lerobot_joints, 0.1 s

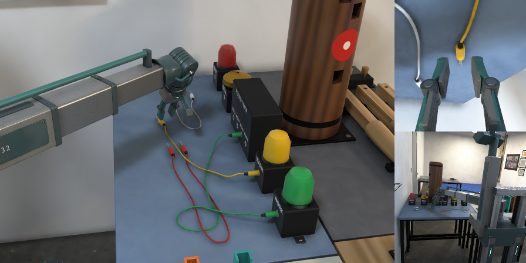R joints -39 88 144 144 24 -81 -77, 588 563 61, -17 39 -90, -91 -41 0, 28. Torso joints 606. Base. Camera 470 -678 792, 15 83 -54, 99 -17 1
{"j1.pos": -39.4, "j2.pos": 87.8, "j3.pos": 143.7, "j4.pos": 143.7, "j5.pos": 24.5, "j6.pos": -81.3, "j7.pos": -77.2, "grip.pos": 29, "t1.pos": 606.1, "forward.pos": 0.0, "left.pos": 0.0, "turn_left.pos": 0.0}

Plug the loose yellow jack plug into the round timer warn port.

{"j1.pos": -39.7, "j2.pos": 87.6, "j3.pos": 144.3, "j4.pos": 144.3, "j5.pos": 24.5, "j6.pos": -81.0, "j7.pos": -77.1, "grip.pos": 29, "t1.pos": 606.1, "forward.pos": 0.0, "left.pos": 0.0, "turn_left.pos": 0.0}
